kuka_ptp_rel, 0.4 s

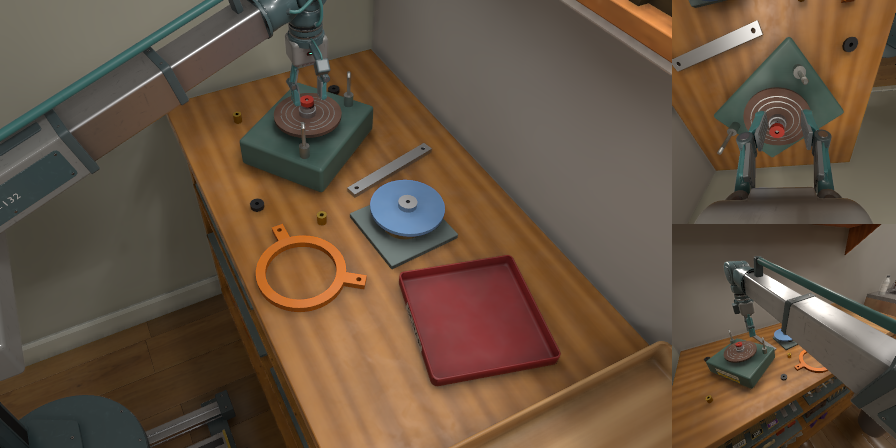R joints -11 104 161 161 0 -104 105, 796 145 199, -1 -1 -100, -100 6 1, 44. Torso joints 614. Base. Camera 419 -774 916, 28 60 -75, 90 -44 -1

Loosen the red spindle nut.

PTP_REL {A1 -2.82, A2 -1.44, A3 10.3, A4 10.3, A5 -0.06, A6 1.28, A7 41.37}
